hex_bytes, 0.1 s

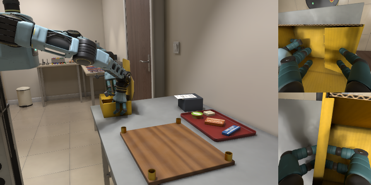R -139 397 1102, -21 97 -14, -40 5 92, 3, tips 19 -11 107, 19 8 105, -19 4 104, -19 -17 108. L -174 303 1252, 11 99 -13, -25 16 96, 69, tips 19 44 131, 19 -41 131, -19 -41 131, -19 41 131. Base. Camera 401, -1 24 97, 100 4 0

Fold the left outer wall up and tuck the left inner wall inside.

800800800800800800FFF8008008008008008008008008008008008007F688B78477A7D880E54D800800800800800800800800800800800800800800800
